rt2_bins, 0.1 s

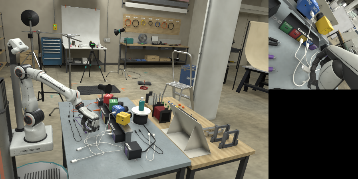R 434 -310 76, -10 -27 -96, 94 -35 0, 0, tips 24 53 155, 29 71 156, 9 64 89, -14 61 80, -31 59 72. Base. Camera 190 -1573 836, 38 87 -31, 92 -38 8

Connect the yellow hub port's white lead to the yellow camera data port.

0 128 131 126 138 125 135 255 128 128 128 128 128 128 128 128 128 128 128 128 128 128 128 128 128 128
